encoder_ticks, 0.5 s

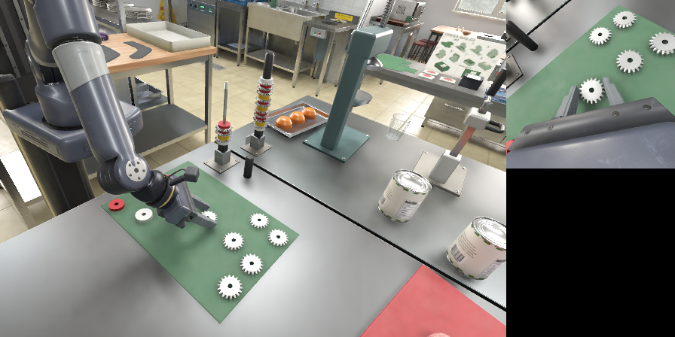R joints 22 58 85 67 47 53, 595 -54 17, 43 55 -71, 79 -61 0, 47. Torso joints 495. Base. Camera 859 -420 512, -32 73 -61, 87 48 11
2298,2703,3013,2813,2581,2652,47,495,0,0,2048

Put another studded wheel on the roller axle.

2300,2680,3015,2798,2595,2677,43,495,0,0,2048
